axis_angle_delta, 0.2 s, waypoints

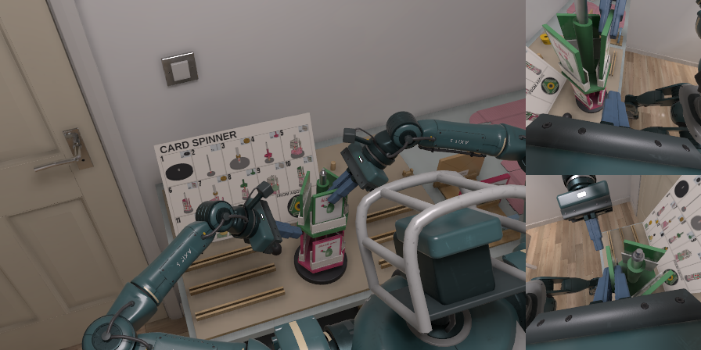R 406 20 319, 1 71 -70, 100 -1 1, 7. L 376 119 267, 1 -79 -61, -100 0 -2, 0. Base. Camera -299 335 1202, 67 -15 -73, -29 -96 -6

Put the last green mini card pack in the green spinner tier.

right position: -0.1 0.0 -1.1; rotation: 0.27 -0.88 -0.40 0.1; gripper: 0.8
